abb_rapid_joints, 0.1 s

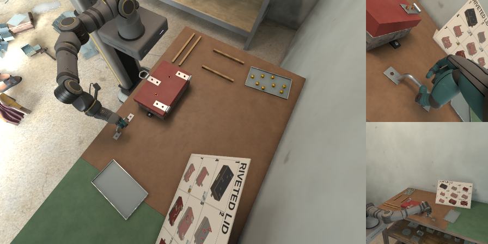R joints 103 86 95 64 -60 66 -46, 372 -463 43, 9 0 -100, 100 4 9, 10, tips 14 23 90, 15 56 92, 5 36 63. Torso joints 502. Base. Camera 723 -528 702, -19 29 -94, 85 52 -1
MoveAbsJ [103.4,86.0,95.3,64.3,-59.9,65.5,-45.9], vmax, fine, tool0;
g_MoveTo 10.5;
Set_thumb [14.2,23.1,90.1];
Set_index [14.8,55.9,91.7];
Set_middle [5.2,36.4,62.5];
Set_torso [501.8];
Set_base [0.0,0.0,0.0];

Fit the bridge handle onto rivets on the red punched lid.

MoveAbsJ [103.7,88.5,96.2,65.4,-62.6,64.9,-45.6], vmax, fine, tool0;
Set_thumb [14.1,22.9,90.2];
Set_index [14.8,56.0,91.7];
Set_middle [5.2,36.5,63.0];
Set_torso [505.0];
Set_base [-0.2,0.0,0.0];
